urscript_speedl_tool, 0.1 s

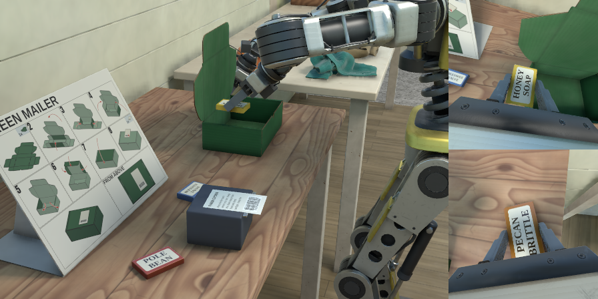R 0 594 1803, -55 84 0, 1 0 100, 62. L 26 453 1330, -66 70 27, 37 0 93, 48. Base. Camera 612, 0 40 92, 100 0 0

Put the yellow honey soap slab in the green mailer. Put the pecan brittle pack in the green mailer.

speedl(in_tool([0.000, 0.000, 0.000, 0.00, 0.00, 0.00]), a=5) # right
rq_move(115) # right
speedl(in_tool([0.004, 0.218, 0.056, 0.07, -0.03, -0.09]), a=5) # left
rq_move(150) # left
set_base([0.000, 0.000, 0.00])
